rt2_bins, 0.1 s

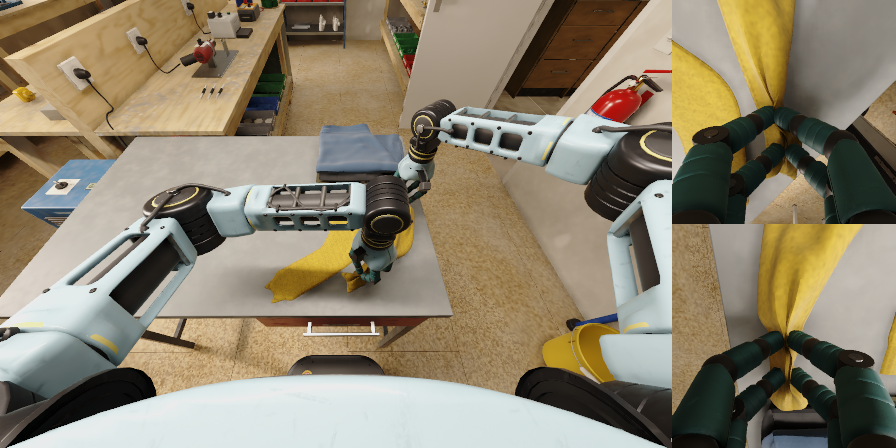R 560 -202 189, 0 0 -100, 0 100 0, 0, tips 18 -6 132, 19 9 132, -19 11 132, -19 -6 132. L 336 -75 190, 0 0 -100, -82 -58 0, 0, tips 19 -1 130, 19 -12 133, -19 -7 133, -19 9 132. Base. Head 0 55. Camera 127 -2 665, 57 0 -82, 0 -100 0

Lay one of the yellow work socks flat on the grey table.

0 128 132 130 128 128 128 254 128 128 128 128 128 128 128 128 128 128 128 128 128 133 131 128 128 128 255 128 128 128 128 128 128 128 128 128 128 128 128 128 128 128 128 128
